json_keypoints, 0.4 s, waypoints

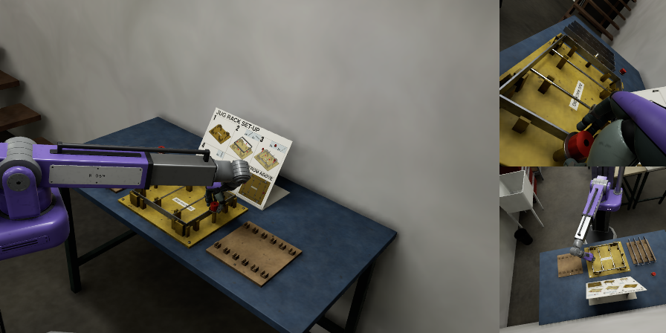R 668 6 76, 2 0 -100, -21 98 -1, 40, tips 15 20 122, 21 75 123, 4 75 123, -13 75 120, -28 77 107. Base. Camera -5 -1280 1105, 46 73 -50, 87 -49 9
{"arm": {"points": [666.2, 6.4, 195.5, 674.6, -23.2, 75.8, 662.1, 35.0, 75.3], "thumb": [15.4, 20.3, 121.6], "index": [21.3, 74.7, 122.8], "middle": [3.6, 74.9, 122.9], "ring": [-12.5, 75.1, 119.8], "little": [-27.6, 76.8, 107.4]}, "base": [0.0, 0.0, 0.000]}

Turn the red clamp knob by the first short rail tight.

{"arm": {"points": [669.3, 5.4, 196.0, 689.7, -9.9, 76.2, 651.0, 20.1, 75.8], "thumb": [15.4, 25.3, 121.6], "index": [21.3, 68.9, 122.8], "middle": [3.6, 68.0, 122.9], "ring": [-12.5, 66.5, 119.8], "little": [-27.5, 69.0, 107.5]}, "base": [0.0, -0.1, 0.000]}
